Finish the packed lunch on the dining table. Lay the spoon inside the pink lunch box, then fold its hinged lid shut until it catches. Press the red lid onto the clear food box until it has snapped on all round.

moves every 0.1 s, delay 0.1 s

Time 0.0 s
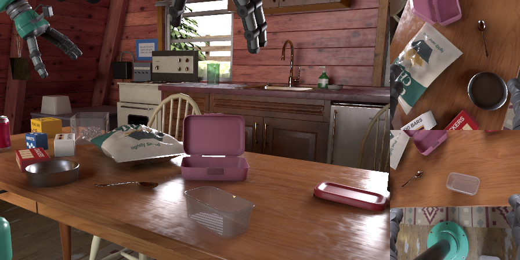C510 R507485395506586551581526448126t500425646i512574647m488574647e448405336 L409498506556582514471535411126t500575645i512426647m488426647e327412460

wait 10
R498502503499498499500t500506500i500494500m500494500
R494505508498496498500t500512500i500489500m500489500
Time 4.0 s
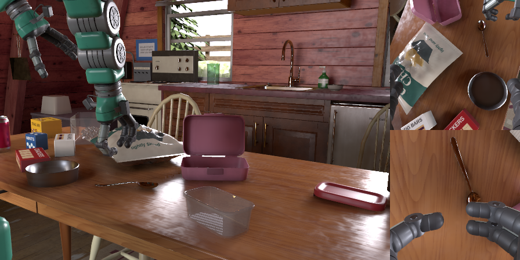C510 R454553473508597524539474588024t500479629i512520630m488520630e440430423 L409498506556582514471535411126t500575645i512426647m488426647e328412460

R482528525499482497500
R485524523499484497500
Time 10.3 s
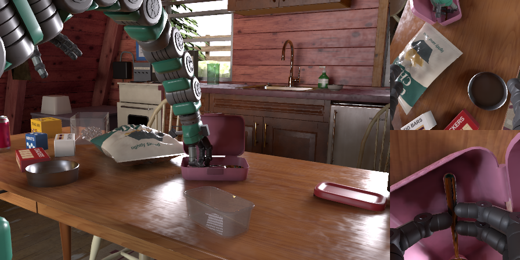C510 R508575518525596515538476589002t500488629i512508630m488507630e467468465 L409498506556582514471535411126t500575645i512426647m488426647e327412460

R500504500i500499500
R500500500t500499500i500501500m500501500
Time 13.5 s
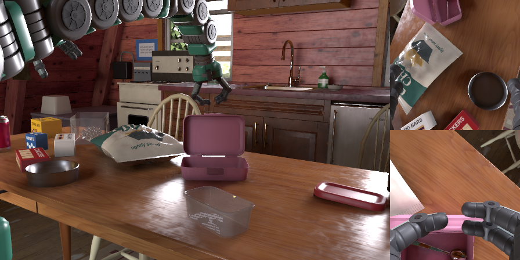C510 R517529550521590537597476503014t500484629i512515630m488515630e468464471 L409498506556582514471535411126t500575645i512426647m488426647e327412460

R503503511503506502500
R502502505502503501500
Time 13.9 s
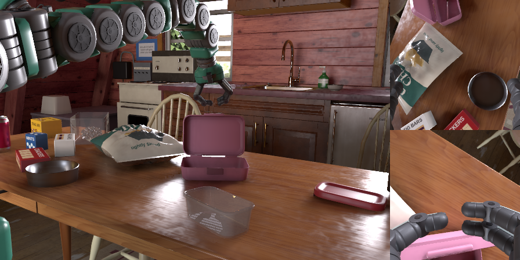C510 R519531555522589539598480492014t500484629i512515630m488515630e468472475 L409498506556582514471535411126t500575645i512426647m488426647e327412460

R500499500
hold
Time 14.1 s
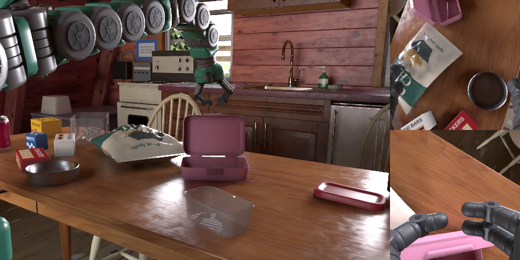C510 R519531555522589540598480492014t500484629i512515630m488515630e468471475 L409498506556582514471535411126t500575645i512426647m488426647e327412460

hold
R500506501
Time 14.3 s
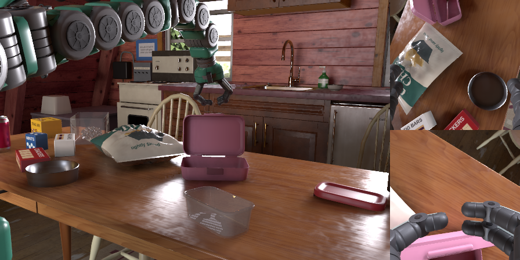C510 R519531555522589540598480492014t500484629i512515630m488515630e468471475 L409498506556582514471535411126t500575645i512426647m488426647e327412460

R500513502
R500524504
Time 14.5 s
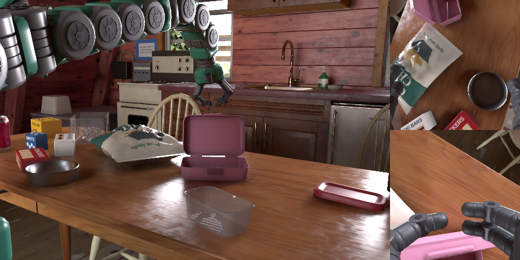C510 R519532555522589540598480492014t500484629i512515630m488515630e468472475 L409498506556582514471535411126t500575645i512426647m488426647e327412460

R500531505
R500537504
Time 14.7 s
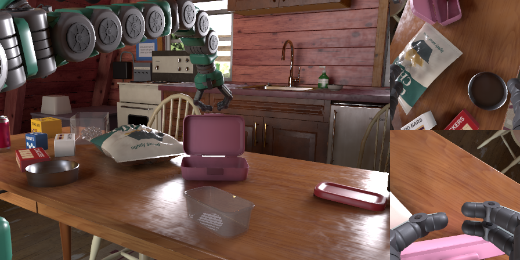C510 R519537556522589540598480492014t500484629i512515630m488515630e468474475 L409498506556582514471535411126t500575645i512426647m488426647e327412460

R500534501
R500519492
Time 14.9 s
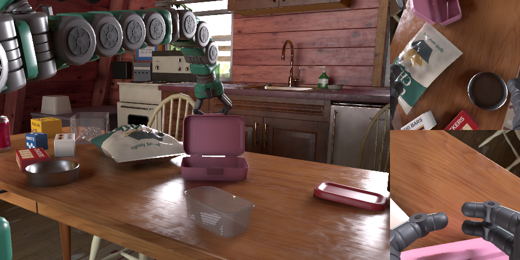C510 R519545557522589540598480492014t500484629i512515630m488515630e468478477 L409498506556582514471535411126t500575645i512426647m488426647e327412460

R500502481
R499491474
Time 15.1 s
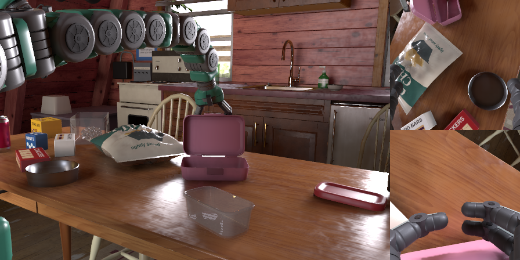C510 R519548555522589540598480492014t500484629i512515630m488515630e468478476 L409498506556582514471535411126t500575645i512426647m488426647e327412460

R499489471
R500487466
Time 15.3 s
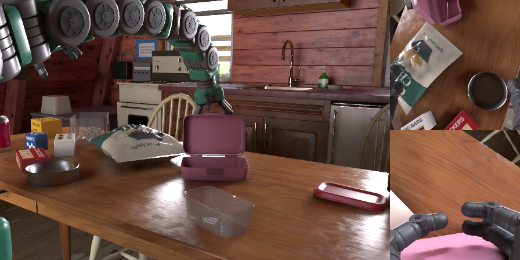C510 R519546549522589540598479492014t500484629i512515630m488515630e469471471 L409498506556582514470535411126t500575645i512426647m488426647e327412460

R500490460
R500495456
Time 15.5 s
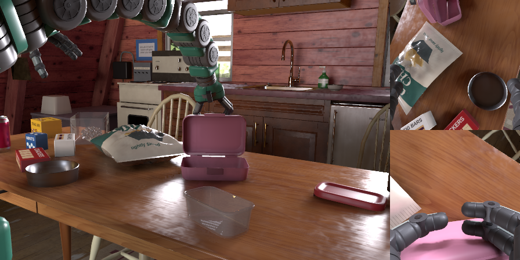C510 R518543542522589541598479492014t500484629i512515630m488515630e470464465 L409498506556582514470535411126t500575645i512426647m488426647e327412460

R500501455
R499510455
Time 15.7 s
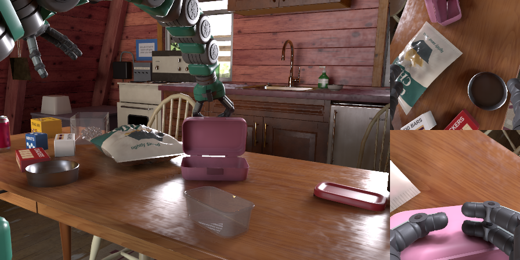C510 R518543533522589540598479492014t500484629i512515630m488515630e472457457 L409498506556582514470535411126t500575645i512426647m488426647e327412460

R499516456
R500522458
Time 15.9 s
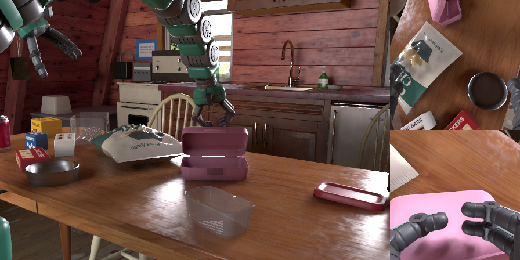C510 R517545523522589540597479492014t500484629i512515630m488515630e475453449 L409498506556582514470535411126t500575645i512426647m488426647e327412460

R500528463
R500527472
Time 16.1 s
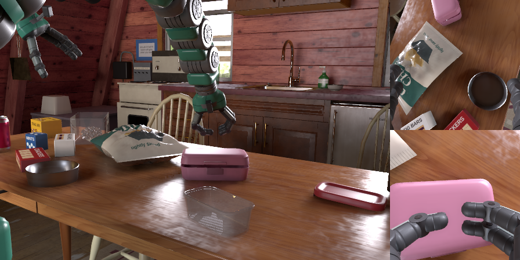C510 R517550515522589540597479492014t500484629i512515630m488515630e477451443 L409498506556582514470535411126t500575645i512426647m488426647e327412460

R500523481
R499518489
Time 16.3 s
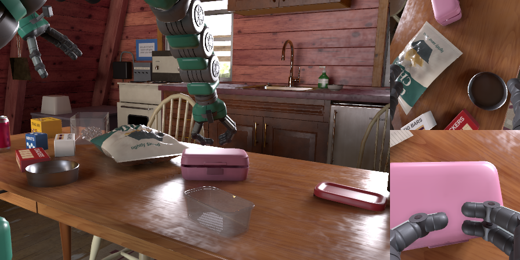C510 R517556510522589540598479492014t500484629i512515630m488515630e479452439 L409498506556582514471535411126t500575645i512426647m488426647e327412460

R500513495
R501511498
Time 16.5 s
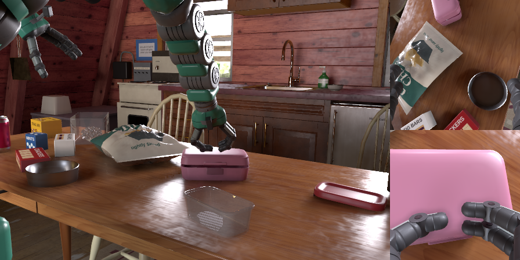C510 R517559508522589540598480492014t500484629i512515630m488515630e480454439 L409498506556582514471535411126t500575645i512426647m488426647e327412460

R501512499
R500513500t500500501
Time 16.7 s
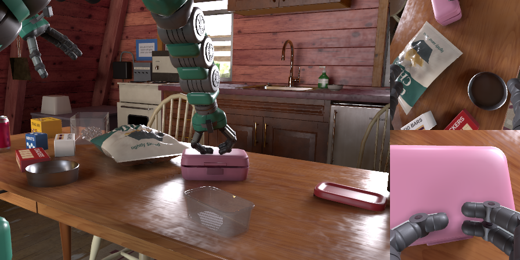C510 R517561508522589540598479492014t500484628i512515630m488514630e481455439 L409498506556582514471535411126t500575645i512426647m488426647e327412460

R500513500m500501501
R500513500t500499503
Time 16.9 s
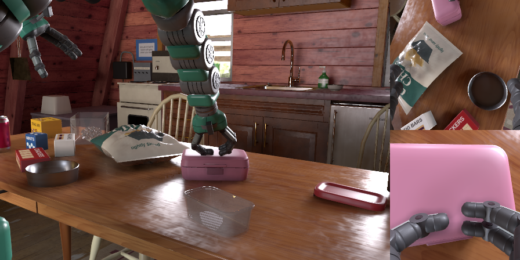C510 R517562508522589540598480492013t500485627i512515630m488515629e481456439 L409498506556582514471535411126t500575645i512426647m488426647e327412460

hold
R500512500t500498504m500500503
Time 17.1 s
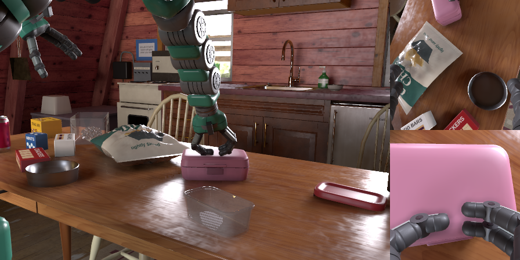C510 R517562508521589540598480492013t500485627i512515630m488515629e482456439 L409498506556582514471535411126t500575645i512426647m488426647e327412460

Rm500500503
Rt500497505
R501509500t500496505
R501505500499499499500t500496506m500500504
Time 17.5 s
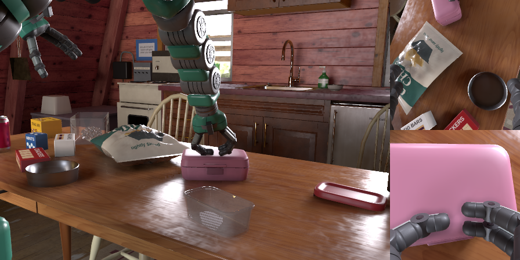C510 R517562508521589540598481492013t500486627i512515630m488516629e482456439 L409498506556582514471535411126t500575645i512426647m488426647e327412460

R501497500499499498500
R502488500499498498500t500495505
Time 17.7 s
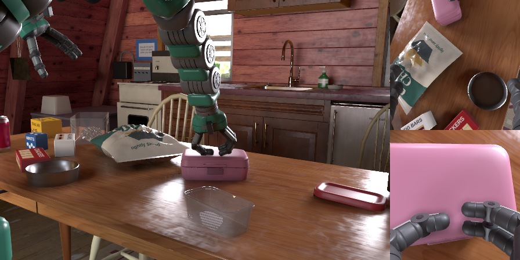C510 R517561507521590539598480493013t500486628i512515630m488515630e482456439 L409498506556582514471535411126t500575645i512426647m488426647e327412460

R508482497497496497500
R515480493496494496500t500498498i500502500m500501498
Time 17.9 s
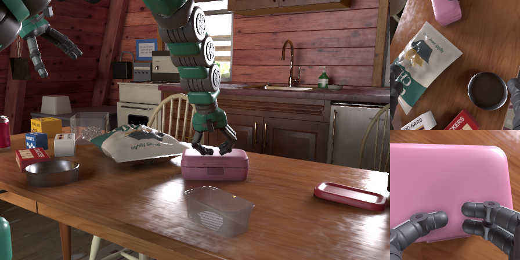C510 R517560507521590539598479494016t500483632i512515630m488516633e481455439 L409498506556582514470535411126t500575645i512426647m488426647e327412460

R523485488494492496500t500495497i500507500m500507498
R528490486494490495500t500490498i500512500m500512498
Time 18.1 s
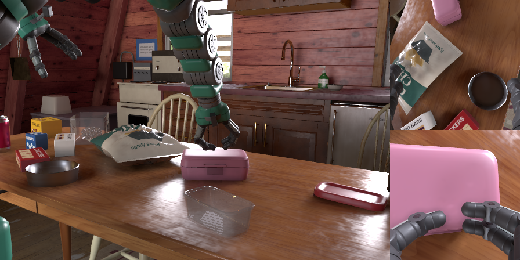C510 R520556506522590537597477499018t500481633i512515630m488516633e482452437 L409498506556582514471535411126t500575645i512426647m488426647e327412460

R530494484493489495500t500485500i500517502m500517501
R531494485493490495500t500485506i500517508m500518508
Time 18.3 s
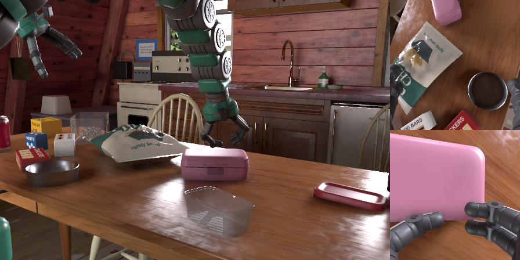C510 R526554503522591535596474507026t500477631i512520630m488521631e484452435 L409498506556582514471535411126t500575645i512426647m488426647e327412460

R531495484493490495500t500483514i500518515m500518515
R530496484493490494500t500482513i500519513m500519513
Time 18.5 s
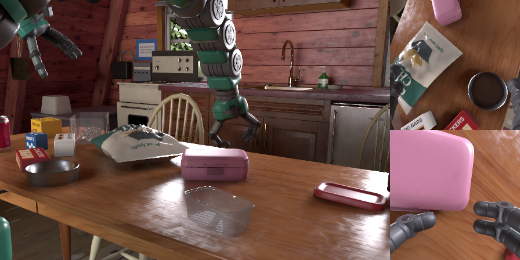C510 R532552499523592532595471515046t500468632i512531633m488531633e487453434 L409498506556582514471535411126t500575645i512426647m488426647e327412460

R532496484493490494500t500481509i500519509m500519508
R532498482492490495500t500482503i500518503m500518503
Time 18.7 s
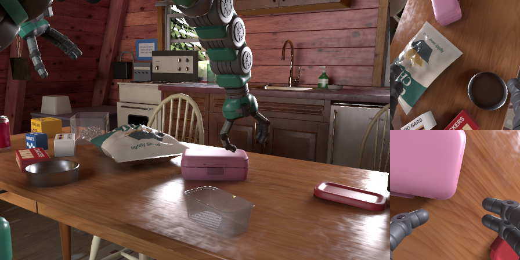C510 R538551496524593530592469524069t500457642i512543644m488543644e489453432 L409498506556582514471535411126t500575645i512426647m488426647e327412460

R534500482493490495500t500485501i500514501m500514501
R535499483493490494500i500508500m500508500
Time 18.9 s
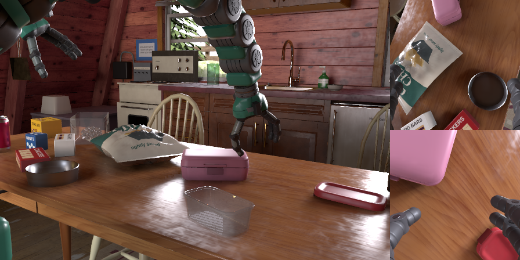C510 R545551492525593526589467532092t500445646i512554647m488554647e492454432 L409498506556582514471535411126t500575645i512426647m488426647e327412460

R532501483493490495500
R530501485492491496500
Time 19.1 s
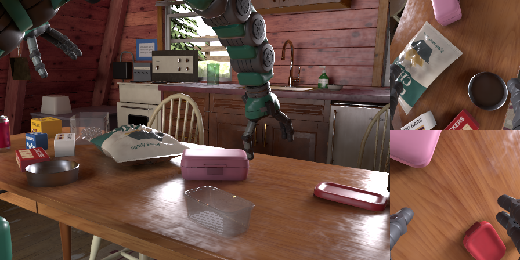C510 R552551488526594524585466540107t500437646i512561647m488561647e494456432 L409498506556582514471535411126t500575645i512426647m488426647e327412460

R527502487491492497500
R522504489489492498500
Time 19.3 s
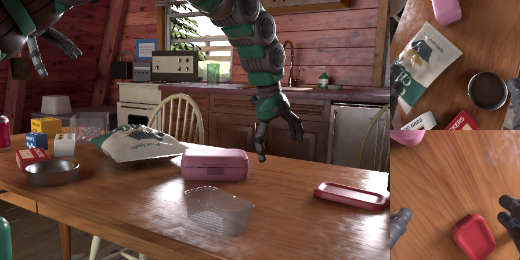C510 R559550485527594521581466548108t500437646i512562647m488562647e497458432 L409498506556582514471535411126t500575645i512426647m488426647e327412460

R521502491489492498500
R520504491489493498500
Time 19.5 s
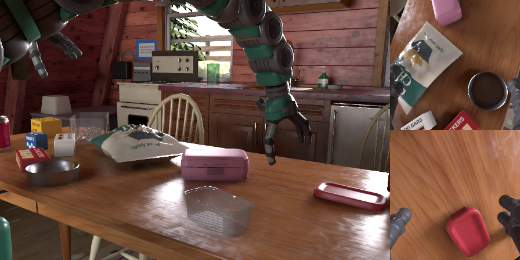C510 R563551482527595515578469555109t500436646i512562647m488562647e499460435 L409498506556582514471535411126t500575645i512426647m488426647e327412460

R521504490489493498500
R519504490488493498500
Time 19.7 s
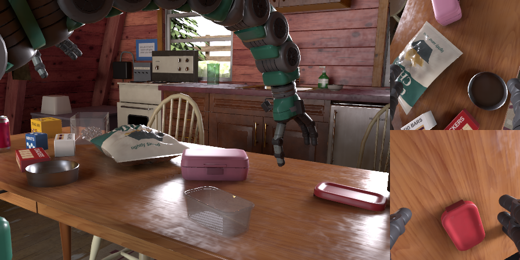C510 R567552480527596509574473561109t500436646i512562647m488562647e500464438 L409498506556582514471535411126t500575645i512426647m488426647e327412460

R521504490488493498500
R520505490488493499500
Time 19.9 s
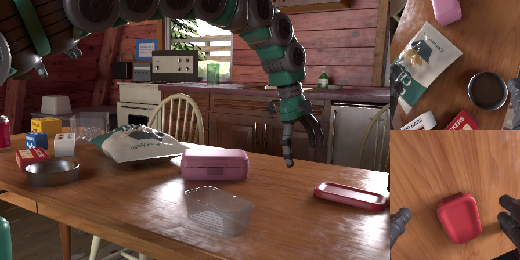C510 R572553477528596503571477567109t500436646i512562647m488562647e502467442 L409498506556582514471535411126t500575645i512426647m488426647e327412460

R523505489489493498500
R521506489489492498500
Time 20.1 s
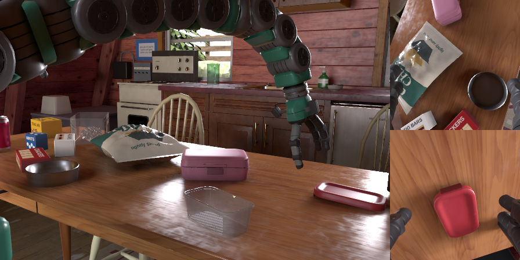C510 R576553475529596496567483572109t500436646i512562647m488562647e504472445 L409498506556582514471535411126t500575645i512426647m488426647e327412460

R522505490489493498500
R521507490489493499500
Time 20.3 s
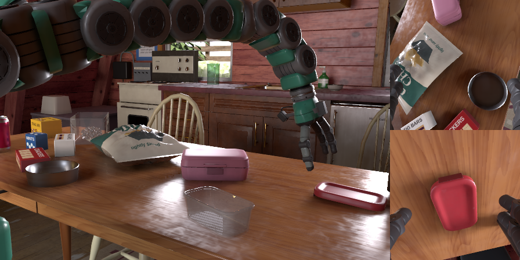C510 R580554473530595491563488577109t500436646i512562647m488562647e506477447 L409498506556582514471535411126t500575645i512426647m488426647e327412460

R518506492491494499500
R514505493493495499500
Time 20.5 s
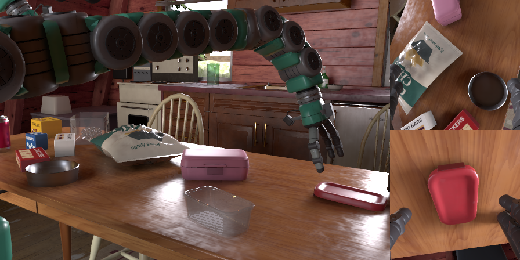C510 R584556471531594485559494581109t500436646i512562647m488562647e509484449 L409498506556582514471535411126t500575645i512426647m488426647e327412460

R509503495495497499500
R505503497
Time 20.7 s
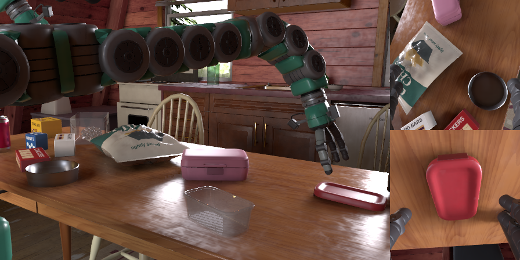C510 R588557469532593481556498583109t500436646i512562647m488562647e511489450 L409498506556582514471535411126t500575645i512426647m488426647e327412460

R503500499499499499500
hold
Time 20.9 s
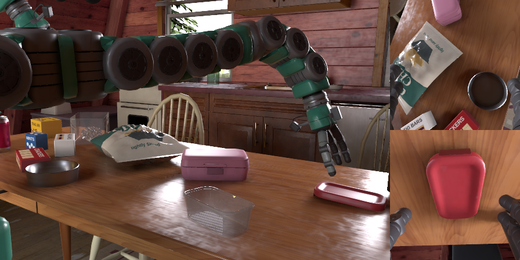C510 R588558468532592479554500584109t500436646i512562647m488562647e512492450 L409498506556582514471535411126t500575645i512426647m488426647e327412460

hold
hold
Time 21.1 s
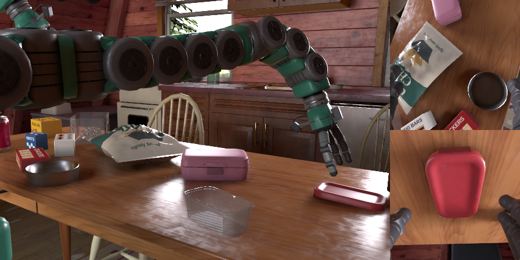C510 R589558468533592479554500584109t500436646i512562647m488562647e512491450 L409498506556582514471535411126t500575645i512426647m488426647e327412460

hold
hold
R501499500
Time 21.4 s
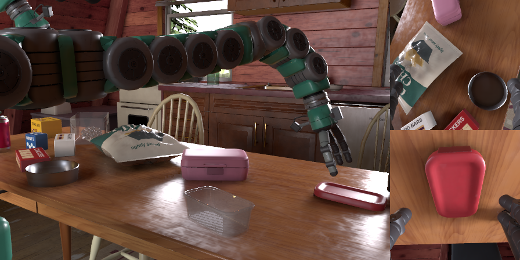C510 R589557468533592479554500584109t500436646i512562647m488562647e512491450 L409498506556582514471535411126t500575645i512426647m488426647e327412460

hold
hold
